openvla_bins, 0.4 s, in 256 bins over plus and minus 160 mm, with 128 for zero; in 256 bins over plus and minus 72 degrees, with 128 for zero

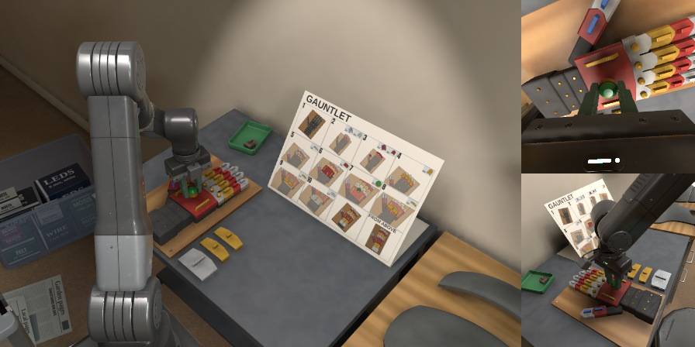R -185 45 1393, 1 73 69, 83 -38 40, 28. Base. Camera 1057, 0 -73 -69

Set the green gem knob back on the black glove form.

129 133 132 128 128 128 0 128 128 128
